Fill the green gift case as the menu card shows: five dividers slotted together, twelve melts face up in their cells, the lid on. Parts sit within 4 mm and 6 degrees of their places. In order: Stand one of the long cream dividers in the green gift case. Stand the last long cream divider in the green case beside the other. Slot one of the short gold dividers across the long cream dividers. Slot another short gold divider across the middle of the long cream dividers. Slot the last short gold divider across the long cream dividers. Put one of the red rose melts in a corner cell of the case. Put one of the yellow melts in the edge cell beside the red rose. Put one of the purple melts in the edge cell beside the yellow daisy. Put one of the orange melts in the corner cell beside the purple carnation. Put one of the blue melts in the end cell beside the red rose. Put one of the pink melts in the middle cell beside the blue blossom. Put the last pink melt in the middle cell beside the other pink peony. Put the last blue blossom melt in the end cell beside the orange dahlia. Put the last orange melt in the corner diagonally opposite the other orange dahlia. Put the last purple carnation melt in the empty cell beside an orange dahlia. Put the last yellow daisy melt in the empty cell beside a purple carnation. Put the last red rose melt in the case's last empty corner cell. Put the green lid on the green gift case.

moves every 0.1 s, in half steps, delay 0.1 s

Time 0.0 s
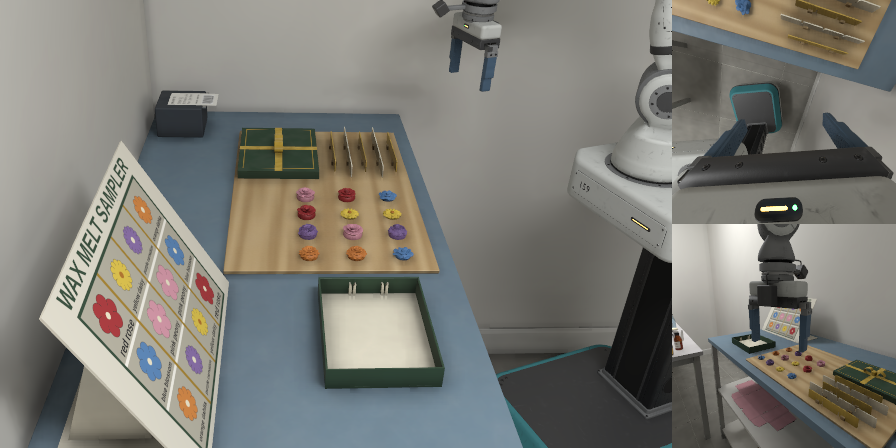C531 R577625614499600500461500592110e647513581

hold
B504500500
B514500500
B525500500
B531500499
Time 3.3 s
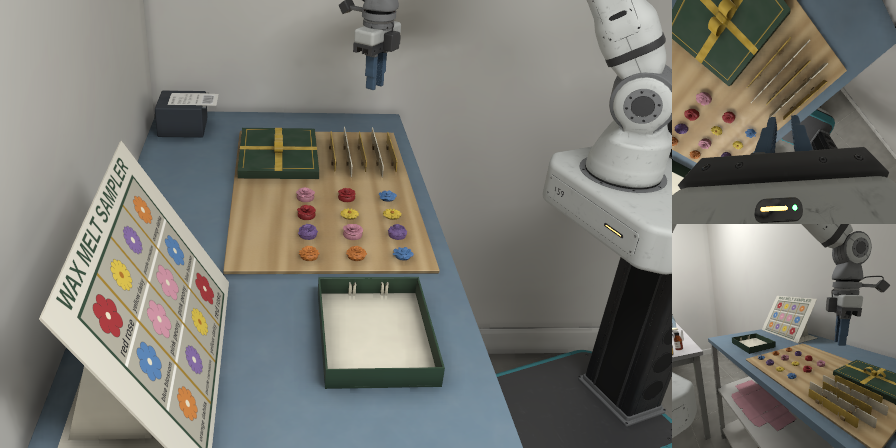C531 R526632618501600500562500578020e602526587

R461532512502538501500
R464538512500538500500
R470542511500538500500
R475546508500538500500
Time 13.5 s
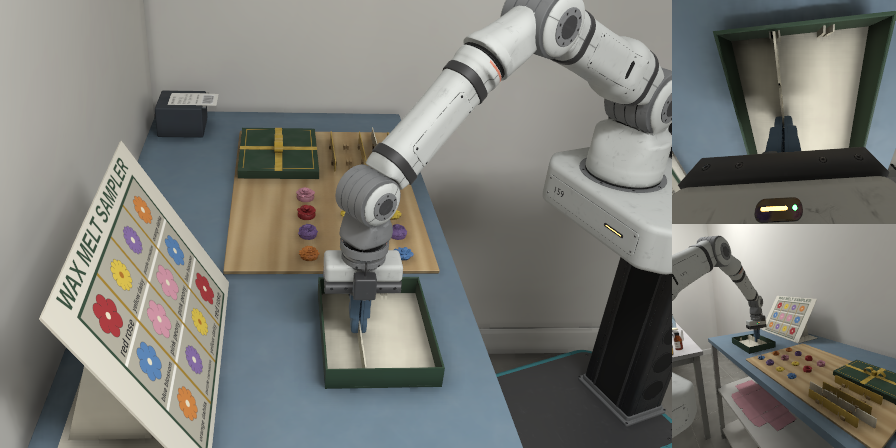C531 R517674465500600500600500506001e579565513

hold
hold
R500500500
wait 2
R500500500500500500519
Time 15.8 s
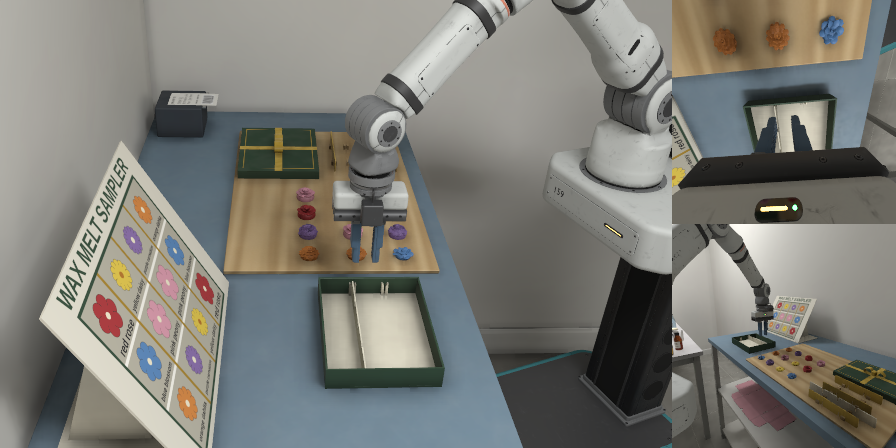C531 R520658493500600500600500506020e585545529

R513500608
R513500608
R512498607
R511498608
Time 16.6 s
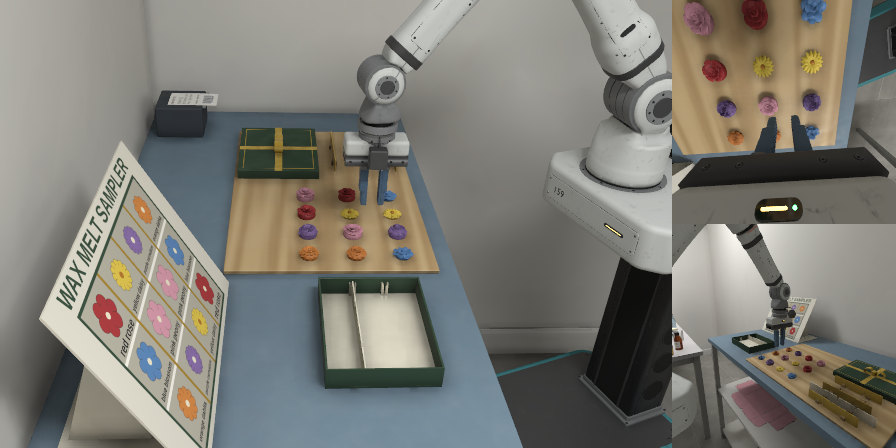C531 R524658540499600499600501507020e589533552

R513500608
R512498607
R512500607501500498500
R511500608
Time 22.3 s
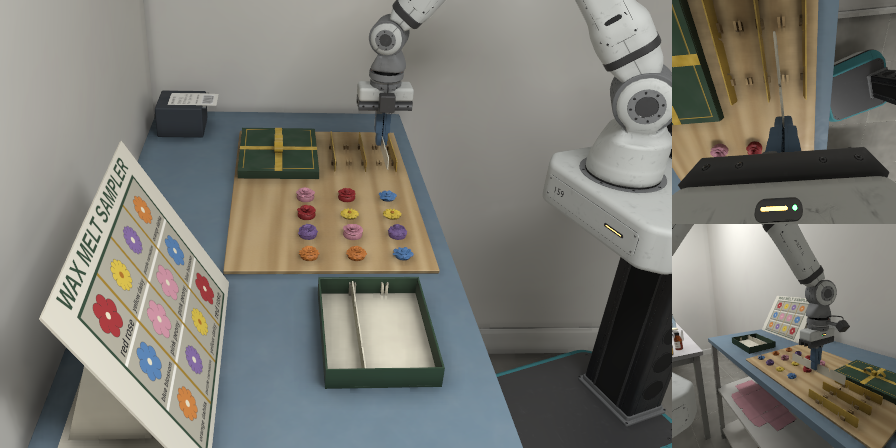C531 R532657598500600501600500507001e594530581

R499500392
R497500392
R497500392
R497498392
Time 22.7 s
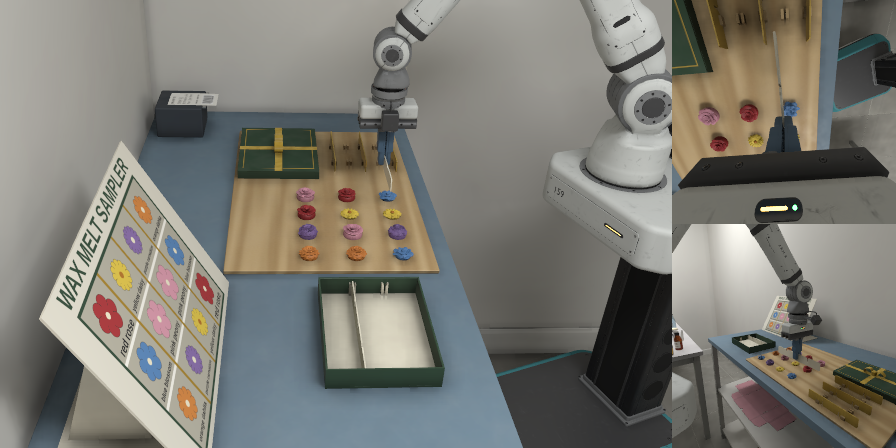C531 R532657574500600500600500507001e594529570

R497498392
R497500392
R497500392
R498500391
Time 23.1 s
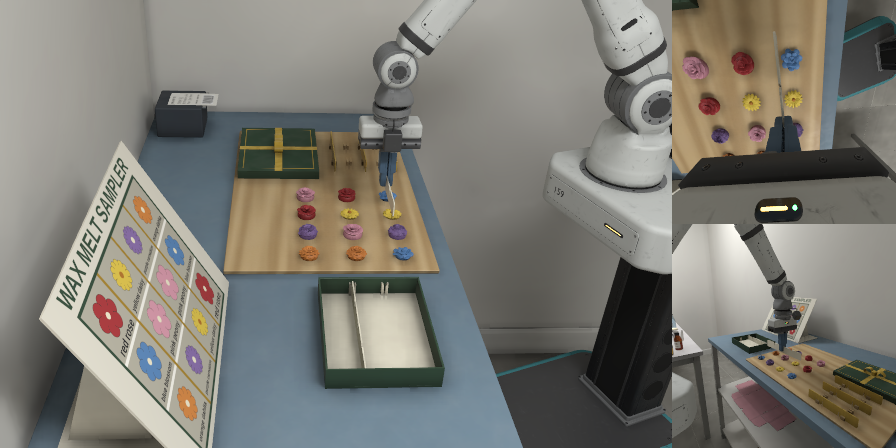C531 R531657551500600500600500507001e594529559

R499500392
R497500392
R497498392
R497498392
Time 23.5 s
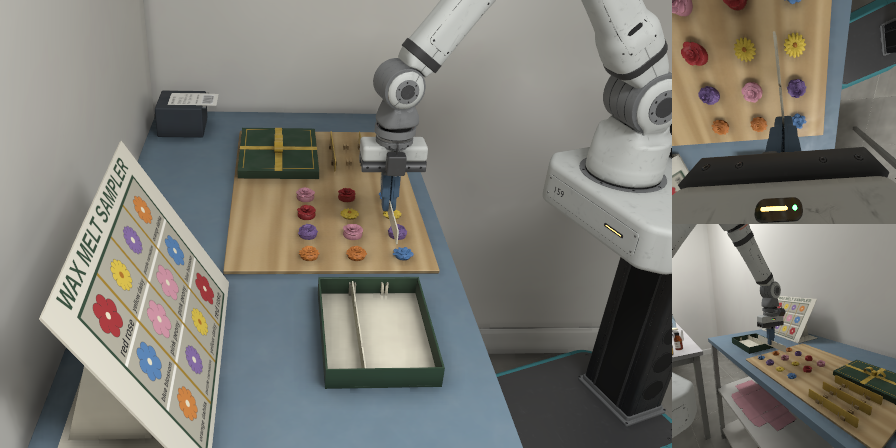C531 R531657527500600500600500507001e593531548

R497500392
R497500392499502502500
R498500391
R499498392
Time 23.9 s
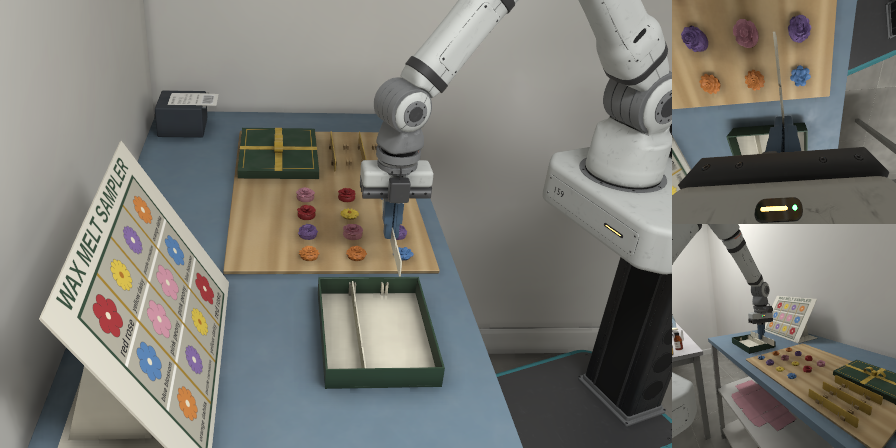C531 R531657503500600500600500506001e592535536

R497500392
R497502395
R496506408
R498506425
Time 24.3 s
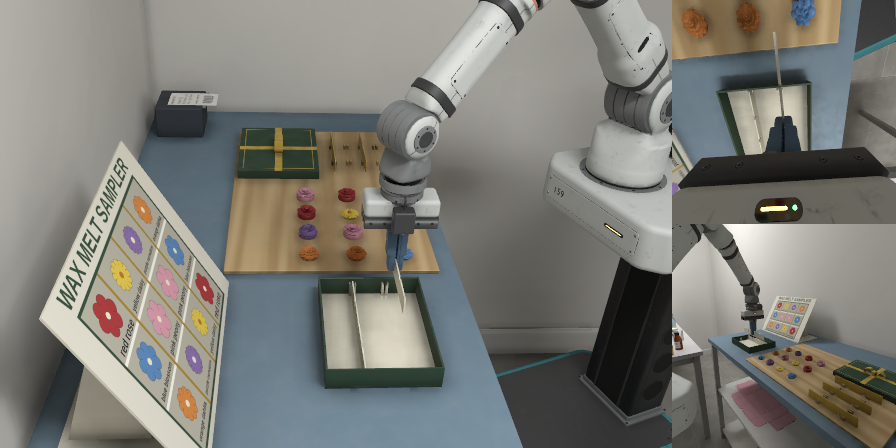C531 R531657480500600500600500506001e591542524

R500506448
R498506465
R500506479
R499506489
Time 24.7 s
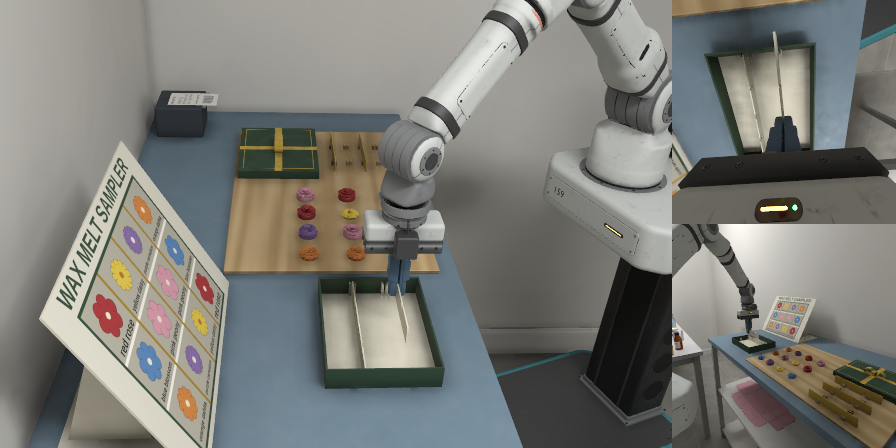C531 R530658467500600500600500506001e590548517

R501504496
hold
R500502500
hold
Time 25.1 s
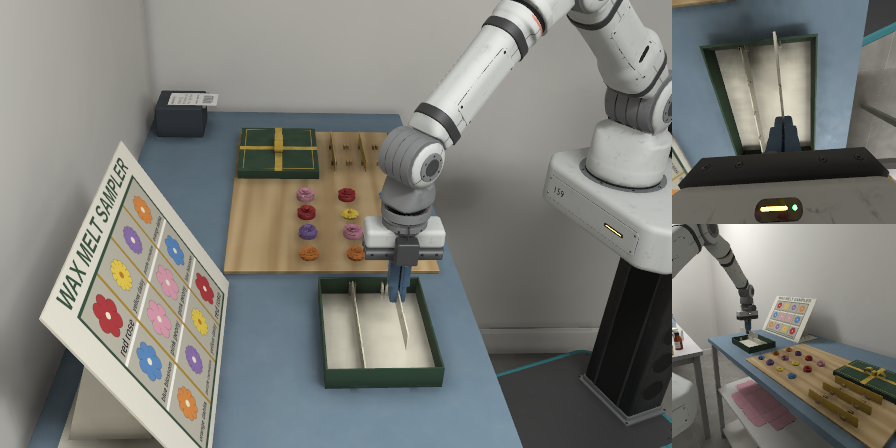C531 R531659466500600500600500506001e590549516

hold
hold
R500508503
R500520503
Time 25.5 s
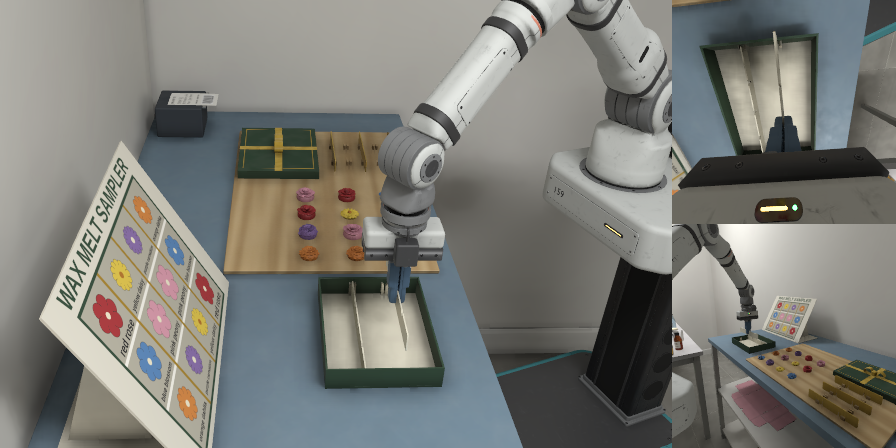C531 R530660466500600499600500506001e590549516

R502528501501500498500
R500530500
R500530500
R500528500
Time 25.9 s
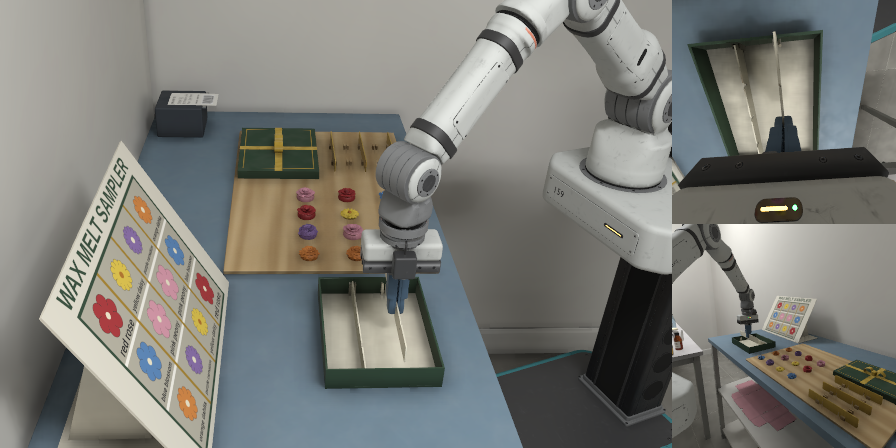C531 R530666466500600500600500506001e588552515

R500522500
R500520500
R500518500
R500516500
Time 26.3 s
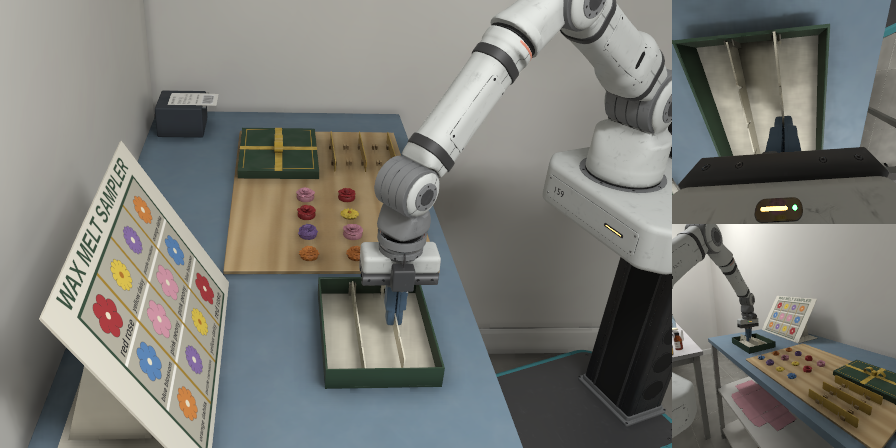C531 R530671466500600500600500506001e587554514

R500512500
R502510501
R502508501
R500508500
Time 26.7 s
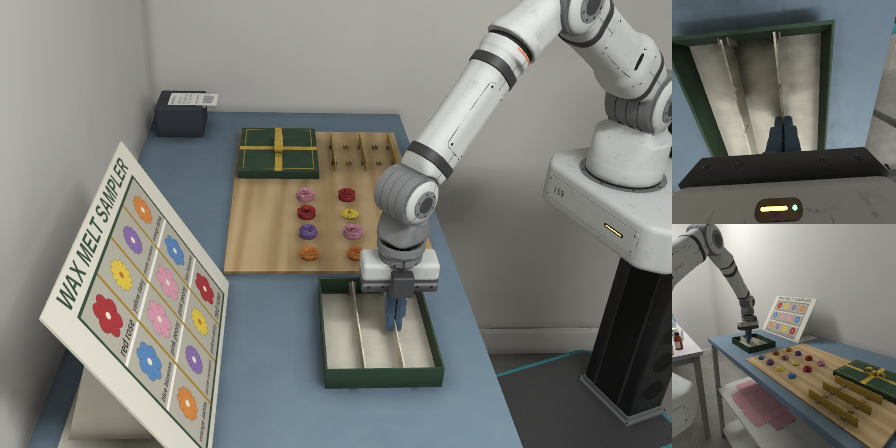C531 R531674466500600500600500506001e586556513

hold
R500502500
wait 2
R500500500500500500519
hold
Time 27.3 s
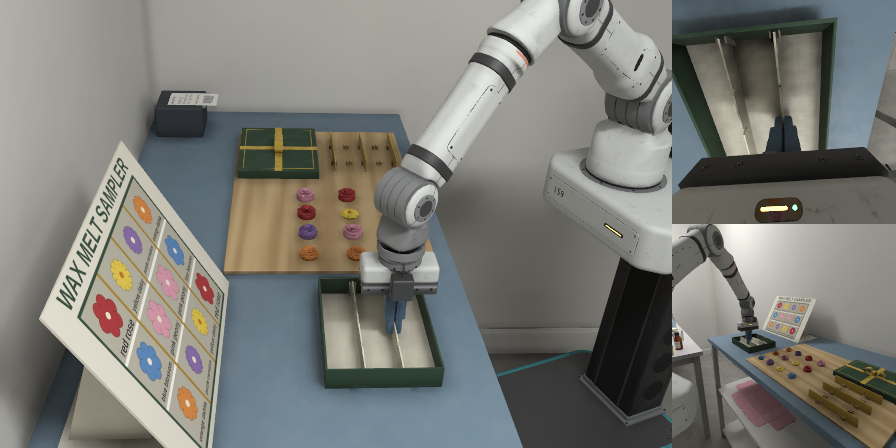C531 R530675466500600500600500506001e586557513

hold
hold
hold
hold
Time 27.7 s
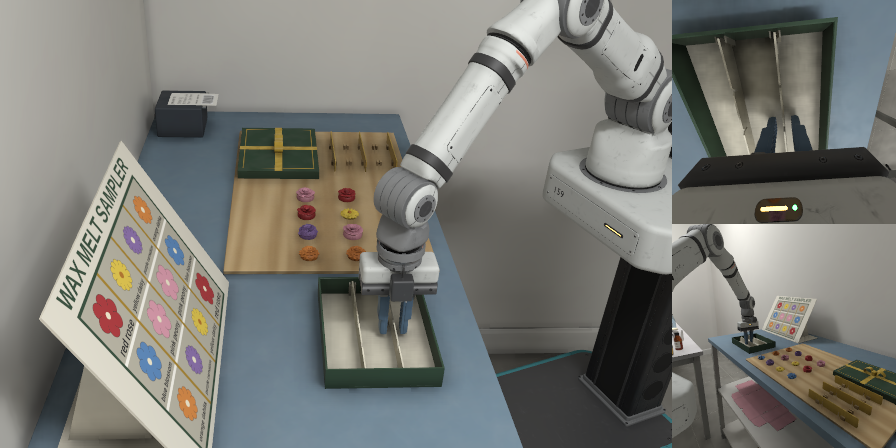C531 R530675466500600500600500506020e586557513

R500494500
R500484500
R500470500
R502456501
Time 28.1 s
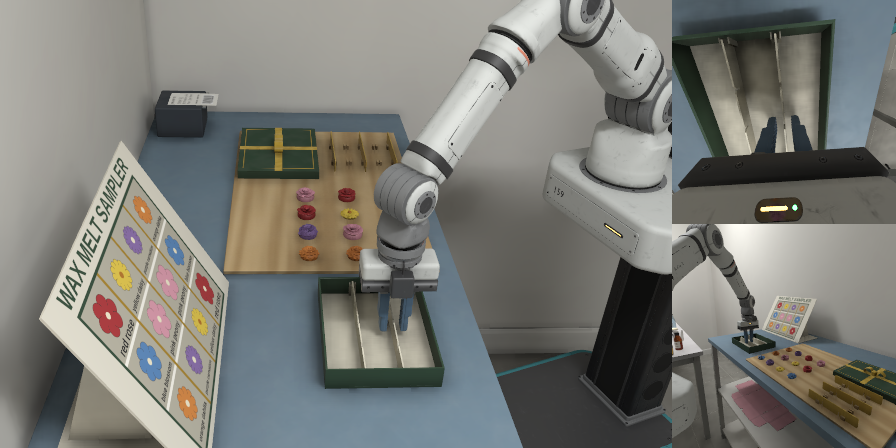C531 R530673466500600500600500506020e586556513

R498444514
R496442536
R493450564
R489468588
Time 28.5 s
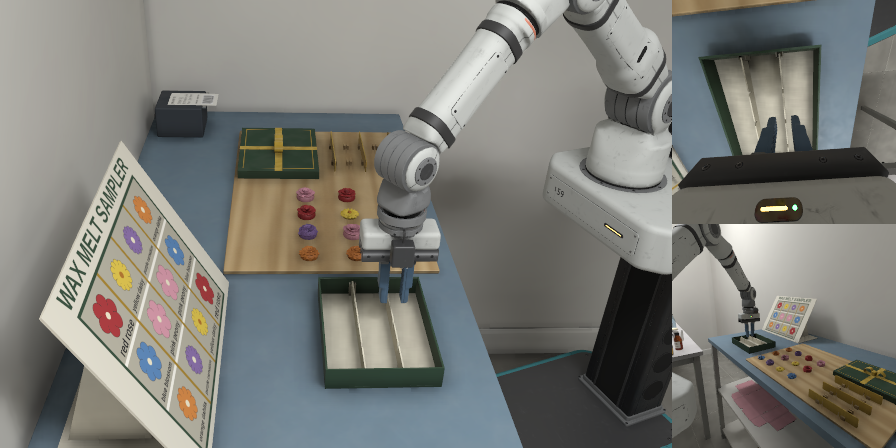C531 R530661471500600500600500506020e589549517

R487482602
R486492606
R486498606
R486500606
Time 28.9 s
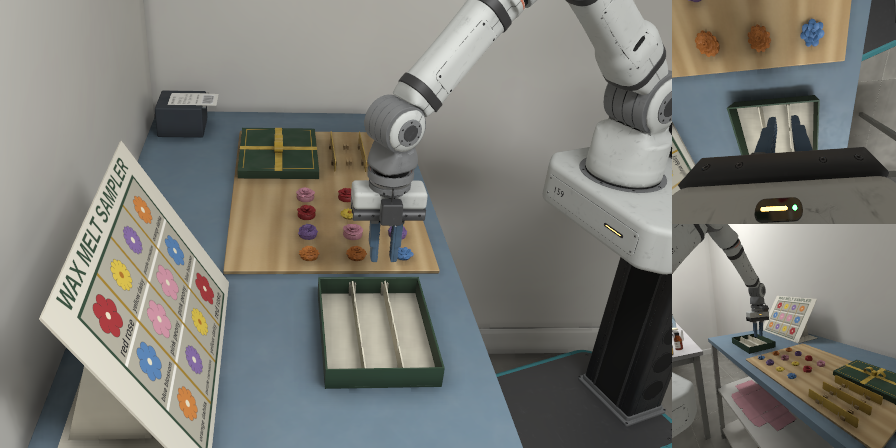C531 R526658493500600500600500506020e589541529

R485500608
R485500608
R486498606
R486498606500498500500
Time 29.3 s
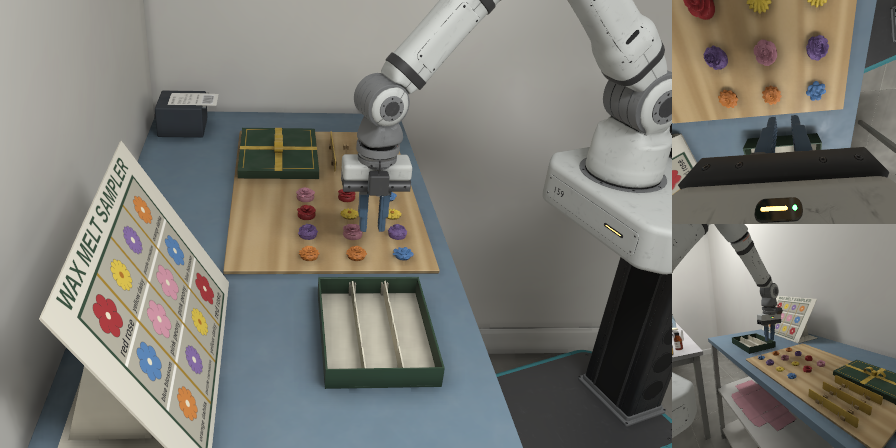C531 R523658516500600500600500506020e588537541

R486500606
R485500605
R486500606
R486500606
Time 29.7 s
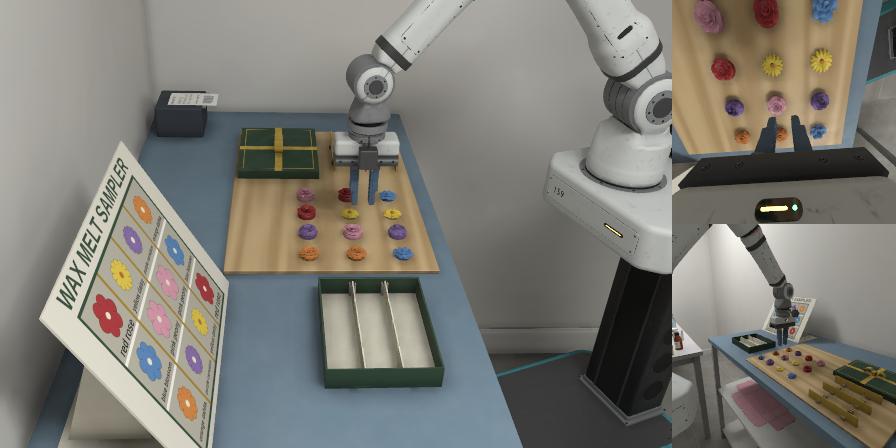C531 R519658539500600499600500507020e587535552

R486500606
R485500605
R483498606
R485500608
